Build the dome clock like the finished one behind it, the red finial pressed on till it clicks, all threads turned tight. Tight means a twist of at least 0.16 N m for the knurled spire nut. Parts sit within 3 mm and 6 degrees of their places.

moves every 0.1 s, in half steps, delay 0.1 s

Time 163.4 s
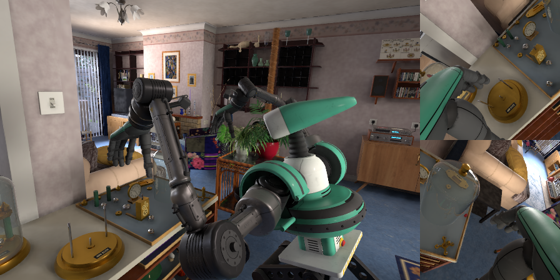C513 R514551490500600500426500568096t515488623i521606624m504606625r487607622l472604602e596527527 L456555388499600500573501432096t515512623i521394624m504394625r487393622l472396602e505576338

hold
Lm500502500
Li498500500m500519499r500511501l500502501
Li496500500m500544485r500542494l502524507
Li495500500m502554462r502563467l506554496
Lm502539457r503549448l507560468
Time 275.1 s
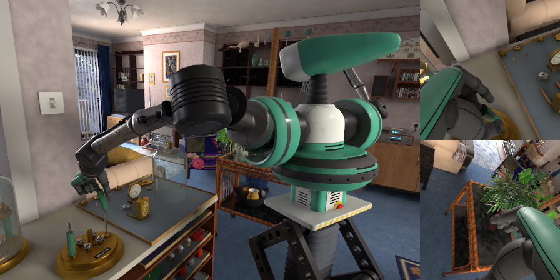C513 R632503558500600501451499587096t515488623i521606624m504606625r487607622l472604602e682524509 L420587413519592535588500453017t515475624i515431626m507457575r490459566l478461559e497510343

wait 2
L498498495503500497500
L494496487510500495500
L490494481516500493500
L488496480516500491500
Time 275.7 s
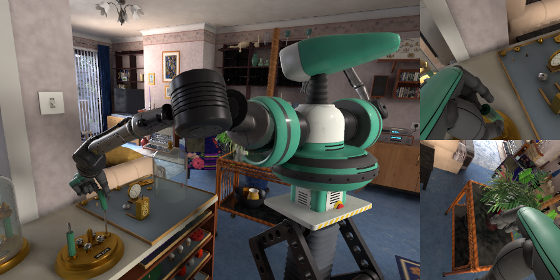C513 R632503558500600501451499587096t515488623i521606624m504606625r487607622l472604602e682524509 L420586412520590539588500453017t515476624i515431626m507457575r490459566l478461559e498512342

L492498486511500494500e502534490
L498500495505500498500e502520494
Lt500499500
hold
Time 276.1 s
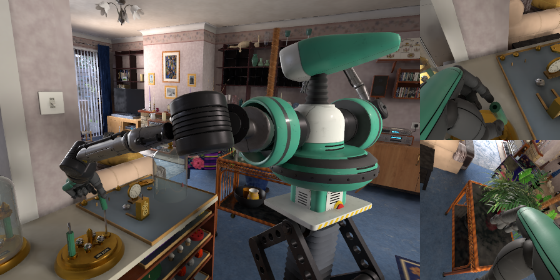C513 R632503558500600501451499587096t515488623i521606624m504606625r487607622l472604602e682524509 L418586409524585546588501453017t515476624i515431626m507457575r490459566l478461559e499519340

hold
L503500503
L504500506t500497500i500504500
Lt500495500i500506500
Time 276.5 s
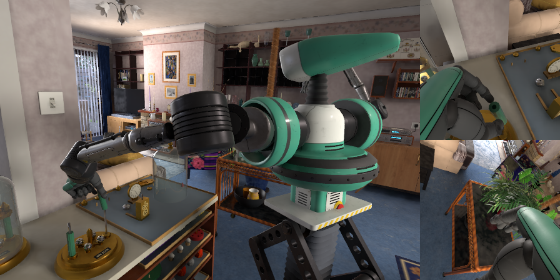C513 R632503558500600501451499587096t515488623i521606624m504606625r487607622l472604602e682524509 L418586410524585546588501453016t515475624i515431626m507457575r490459566l478461559e499519340

Lt500495500i500506500
L502500501t500496500i500507500
Lt500496500i501506500
Lt500496500i501507500
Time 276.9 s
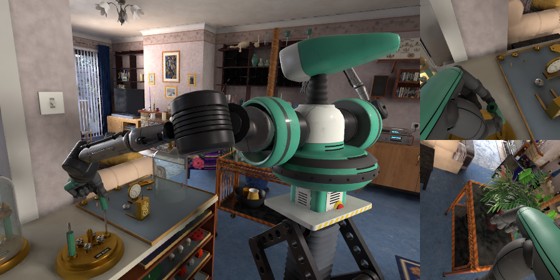C513 R632503558500600501451499587096t515488623i521606624m504606625r487607622l472604602e682524509 L419586410524585546588501453008t515470624i515438626m507457575r490459566l478461559e499519340

Lt500499500i501504499
Lt500494498i501508497m500500498r500500499l501500499
Lt501488496i502512495m500500497r500500497l501500497
Lt501484495i502514495m500500497
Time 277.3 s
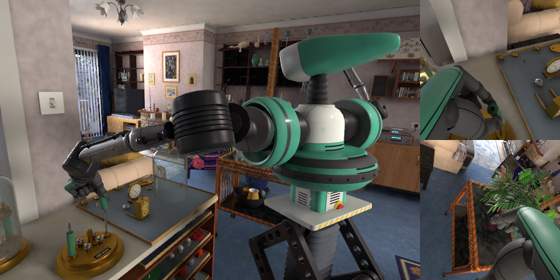C513 R632503558500600501451499587096t515488623i521606624m504606625r487607622l472604602e682524509 L419586410524585546588501453005t515469625i516442626m507457574r490459565l479461559e499519340

L500498500m500500497r500500497l500500497
Li502514495m500500497r500500497
Lm500500497l500500498
Lm500500497r500500497l501499498
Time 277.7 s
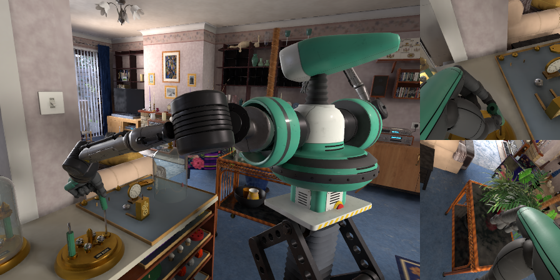C513 R632503558500600501451499587096t515488623i521606624m504606625r487607622l472604602e682524509 L419586411524585546588501453004t515468624i516442626m507456570r490459561l479460556e499519340

hold
Lt502485495m500500497r500499497l500499498
hold
Lm500500497l500500498
L501498503493500502500m500500497r499499499l500499498
